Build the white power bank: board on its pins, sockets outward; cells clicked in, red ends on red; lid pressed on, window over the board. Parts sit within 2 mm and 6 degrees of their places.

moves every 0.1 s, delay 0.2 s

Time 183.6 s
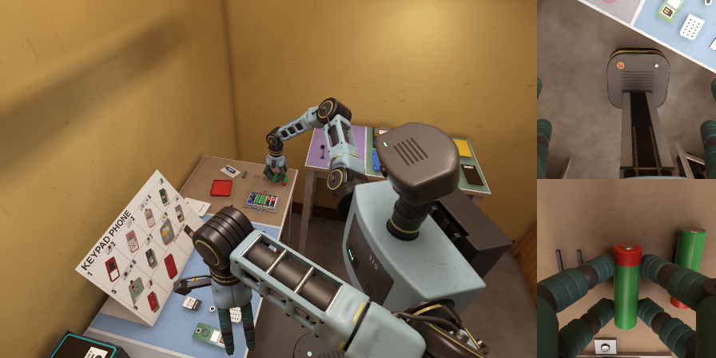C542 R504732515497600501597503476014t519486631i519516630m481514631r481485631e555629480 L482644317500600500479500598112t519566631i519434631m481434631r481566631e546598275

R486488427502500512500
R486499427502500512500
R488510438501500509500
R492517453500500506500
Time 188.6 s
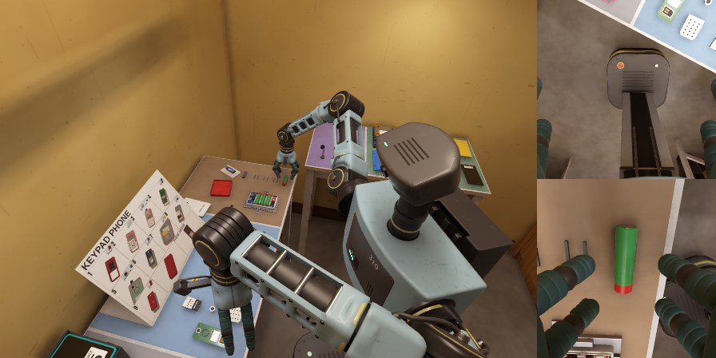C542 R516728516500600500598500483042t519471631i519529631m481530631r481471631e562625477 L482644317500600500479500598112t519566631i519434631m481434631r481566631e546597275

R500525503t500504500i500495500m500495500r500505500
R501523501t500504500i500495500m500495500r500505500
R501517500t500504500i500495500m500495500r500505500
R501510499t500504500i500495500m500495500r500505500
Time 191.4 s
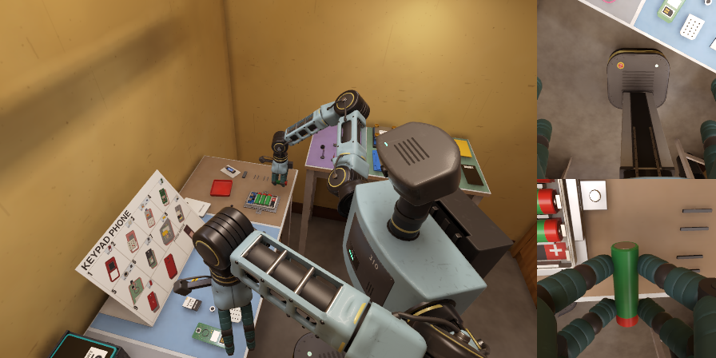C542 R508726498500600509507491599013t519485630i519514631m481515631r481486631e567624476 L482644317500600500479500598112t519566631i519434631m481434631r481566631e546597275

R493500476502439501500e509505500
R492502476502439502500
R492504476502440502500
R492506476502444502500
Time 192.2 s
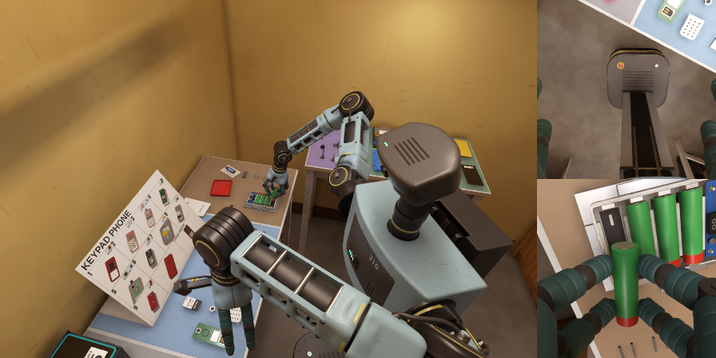C542 R503728484487599506408486538013t519485630i519514631m481515631r481486631e570625476 L482644317500600500479500598112t519566631i519434631m481434631r481566631e546597276

R501508497
hold
hold
hold
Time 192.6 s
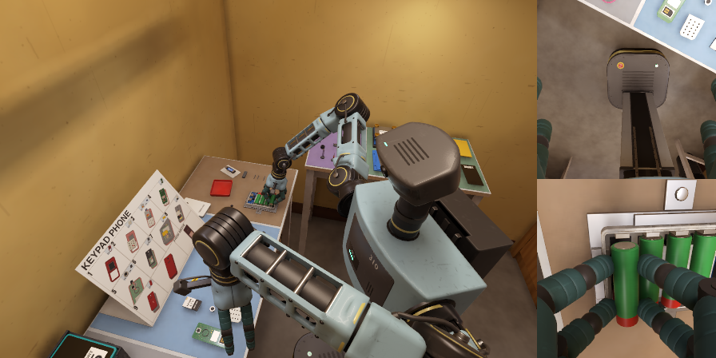C542 R501732481485599503404485523013t519485630i519514631m481515631r481486631e567627478 L482644317500600500479500598112t519566631i519434631m481434631r481566631e546597276

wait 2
Rt500505498i500491497m500490497r500510496
R501498500t500502499i500497499m500497499r500504499
Rt500499500i500501500m500501500r500499500
R499497500t500497500i500503500m500503500r500497500
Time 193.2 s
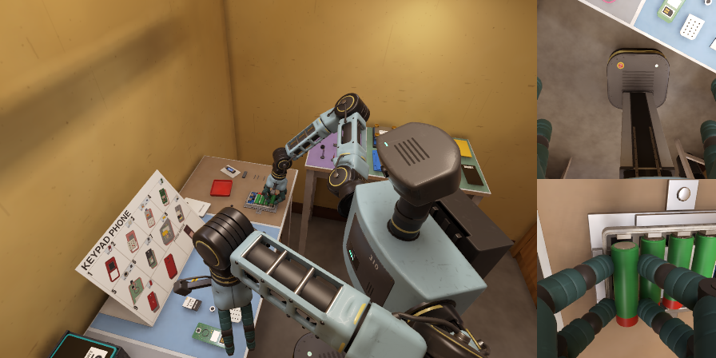C542 R502732481485599503404485524014t519484630i519514631m481515631r481485631e567627478 L482644317500600500479500598112t519566631i519434631m481434631r481566631e546597276

R495491500t500495500i500505500m500505500r500495500
R489486501t500486500i500515499m500515499r500485499
R483485503500501501500t500489501i500513500m500512500r500487500
R480488504r500491500
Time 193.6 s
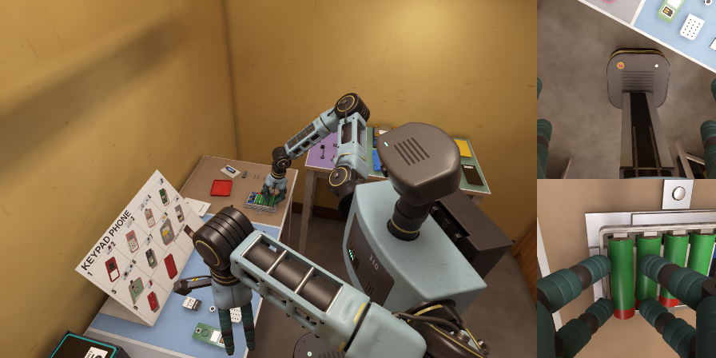C542 R501731481485599503404485523021t519481630i519518631m481518631r481482631e567627478 L482644317500600500479500598112t519566631i519434631m481434631r481566631e546597276

R484498503i500504500
R491508502i500501500
R497516500
R500520500e491512505
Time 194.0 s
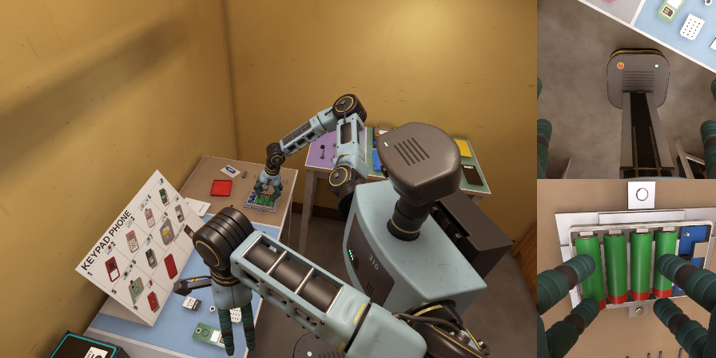C542 R495728482485599503404484524042t519471631i519529631m481529631r481471631e565628479 L482644317500600500479500598112t519566631i519434631m481434631r481566631e546597276

R500519499
R501513499
R503501499t500494501r500493501
R504489500t500492501r500491502
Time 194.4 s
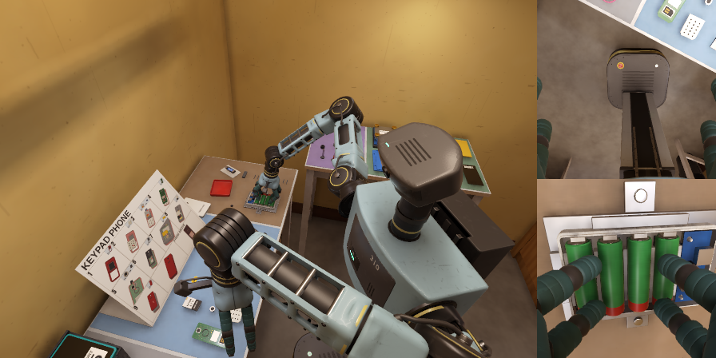C542 R494732482485599504404485524036t518477630i519529631m481529631r481477630e562632480 L482644316500600500479500598112t519566631i519434631m481434631r481566631e546597276

R504477500t500491502r500490502
R504467499t500492501r500490502
R504467498t500498500r500497500
R502474498t500502500r500501500
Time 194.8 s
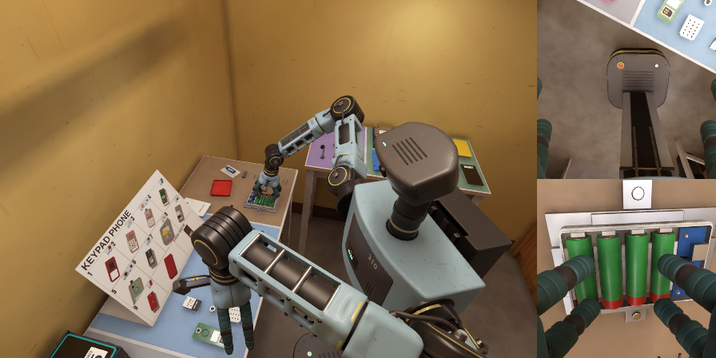C542 R494729483485599503404485524044t518469631i519529631m481529631r481470631e564630479 L481644317500600500479500598112t519566631i519434631m481434631r481566631e546597276

Rr500503500
R500494500r500503500
Rt500501500
hold
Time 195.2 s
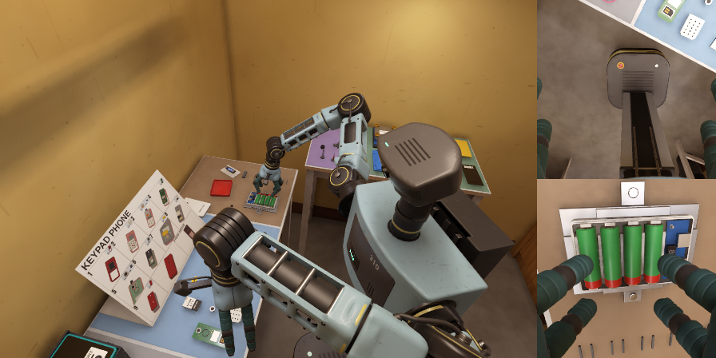C542 R495721482485599504404484524043t518470631i519529631m481529631r481469631e569627477 L482644317500600500479500598112t519566631i519434631m481434631r481566631e546597276

hold
hold
R496502500501499501500
R491506502501499502500
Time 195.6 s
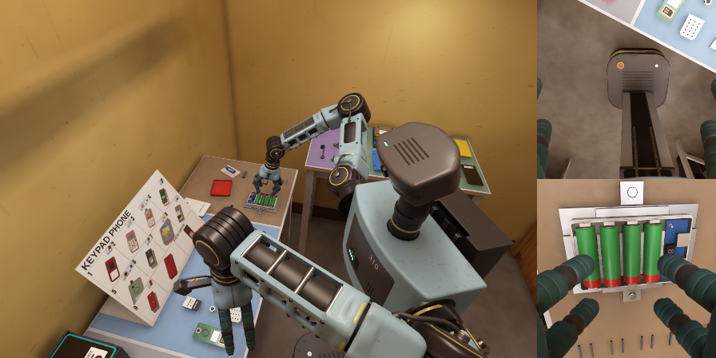C542 R495721482485599503404484524043t518471631i519529631m481529631r481471631e569627477 L482644317500600500479500598112t519566631i519434631m481434631r481566631e546597275

R486513503501499504500
R485518503502499505500
R489521502
R495521500
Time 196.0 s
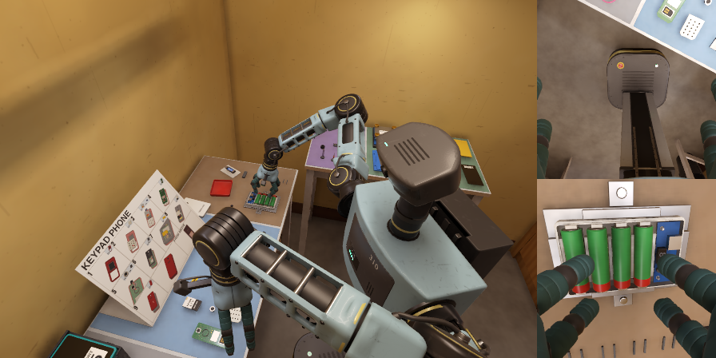C542 R490724483481598504405481523042t518471631i519529631m481529631r481471631e565629479 L482644317500600500479500598112t519566631i519434631m481434631r481566631e546597276

R500522499
R501522499
R501517500
hold
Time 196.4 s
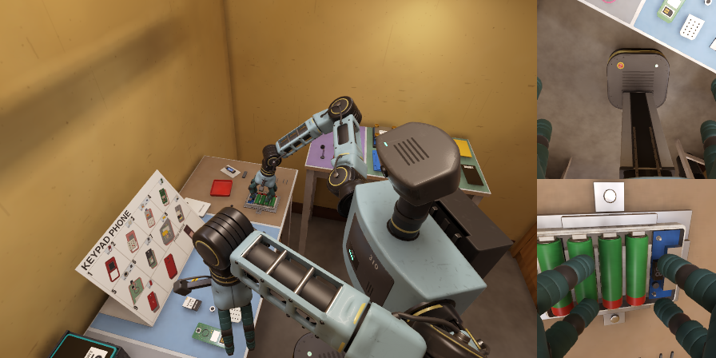C542 R489730483480598505405479523041t518472631i519529631m481529631r481472631e562631480 L482644317500600500479500598112t519566631i519434631m481434631r481566631e546597275

R502510500t500494501r500494501
R502508500t500491502r500491502
R503499500t500489502r500490502
R504488500t500488503r500488503
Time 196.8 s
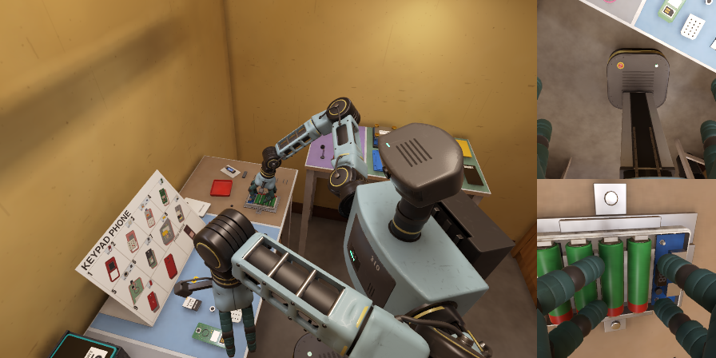C542 R489732483480598505405479522035t518478629i519529631m481529631r481478629e560632480 L482644316500600500479500598112t519566631i519434631m481434631r481566631e546597276

R504476500t500487503r500487503e516493496
R505467499t500488502r500488502
R504467498t500496500r500497500
R502475498t500504499r500503499
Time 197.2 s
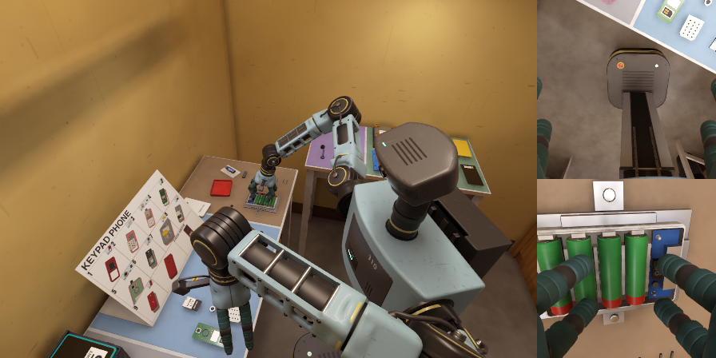C542 R489727484480598505405479523047t518466632i519529631m481529631r481467632e565630479 L481644317500600500479500598112t519566631i519434631m481434631r481566631e546597276

R500486499t500506499r500505499
Rr500505499
hold
Rt500501500
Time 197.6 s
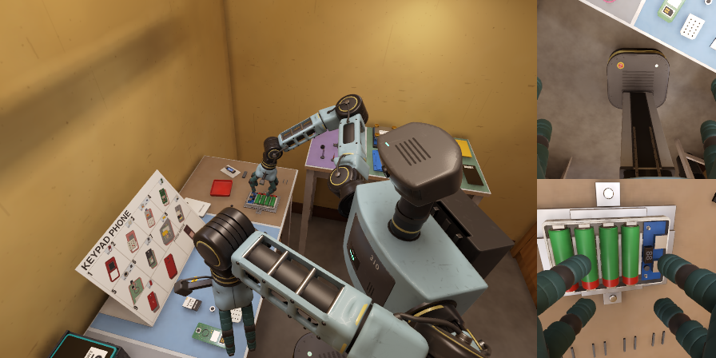C542 R489721483480598505405479522044t518469631i519529631m481529631r481469631e567629478 L482644317500600500479500598112t519566631i519434631m481434631r481566631e546597275

hold
hold
B504498500
B514494500
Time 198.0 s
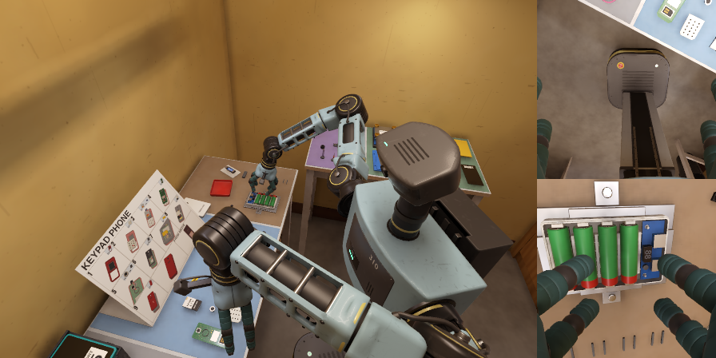C542 R489720483480598505405479522043t518470631i519529631m481529631r481471631e567629478 L482644317500600500479500598112t519566631i519434631m481434631r481566631e546597275

B528489500
L495502500500500500500 B538485500
B540484500
B533486500
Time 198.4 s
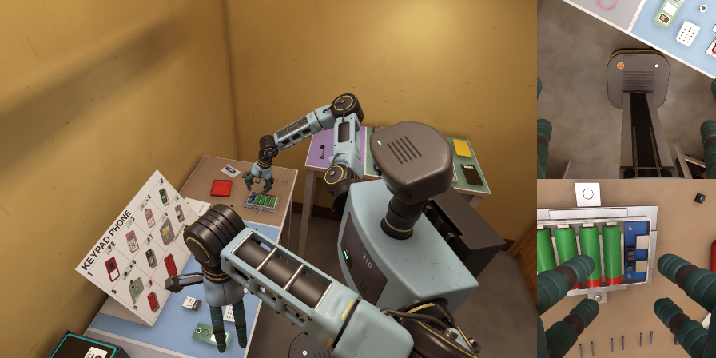C542 R480720485479598505405478522043t518471631i519529631m481529631r481471631e557629480 L473643319499600500479500598112t519566631i519434631m481434631r481566631e535597277

B520492500
L511496498
hold
hold
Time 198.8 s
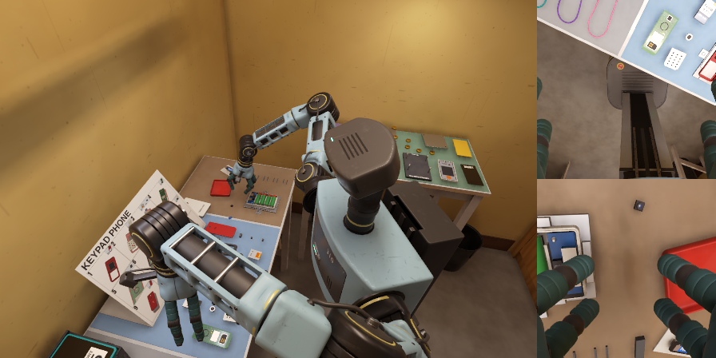C542 R467722487480598505405480523043t518471631i519529631m481529631r481471631e547628482 L458645321501600500479500598112t519566631i519434631m481434631r481566631e526597279

hold
hold
hold
hold
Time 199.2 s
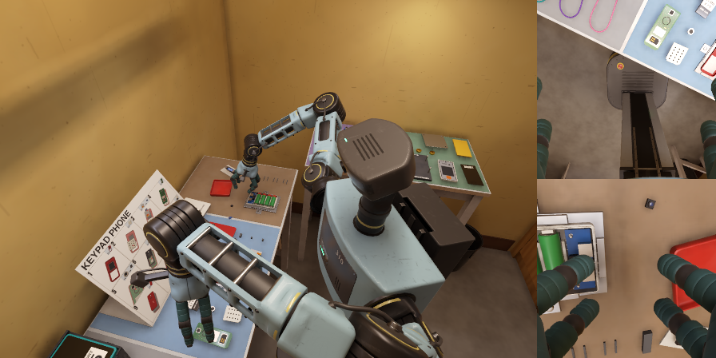C542 R470720487479598505405479522043t518471631i519529631m481529631r481471631e547628482 L463643320499600500479500598112t519566631i519434631m481434631r481566631e526597279

hold
hold
hold
hold
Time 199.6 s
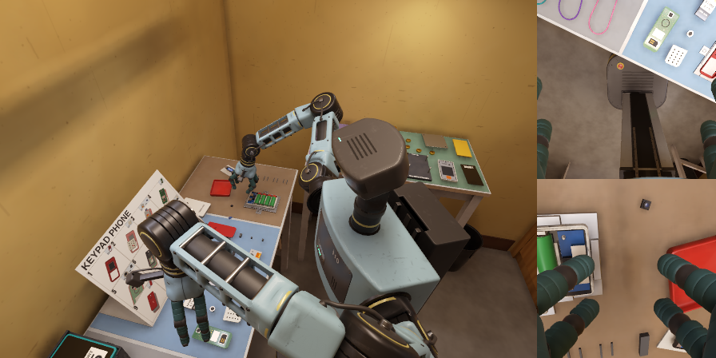C542 R469720487480598505405479523043t518471631i519529631m481529631r481471631e547628482 L462644320500600500479500598112t519566631i519434631m481434631r481566631e526597279

hold
hold
R496499499500501500500t500488500i500512500m500512500r500488500
R489499499500503500500t500476500i500524500m500524500r500476500
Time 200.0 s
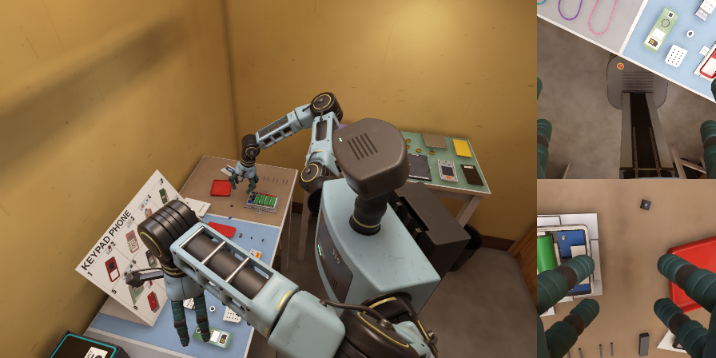C542 R469721487480598505405479522043t518471631i519529631m481529631r481471631e547629482 L461644321500600500479500598112t519566631i519434631m481434631r481566631e526597279

R478501499500510499500t500472500i500529500m500529500r500471500
R469502498499517498500
R463503497499526497500
R462503496498533497500
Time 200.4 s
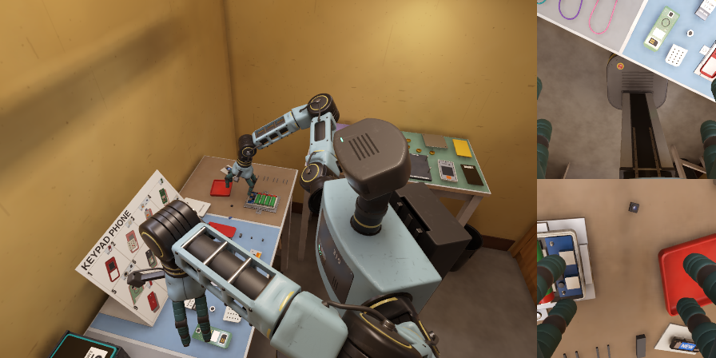C542 R465721487481598506406480528089t518446632i519551632m481551632r481449632e544630483 L462644320500600500479500598112t519566631i519434631m481434631r481566631e526597279

R464503496498538497500
R466502496497540497500
R468502496497541497500
R469503495496542497500
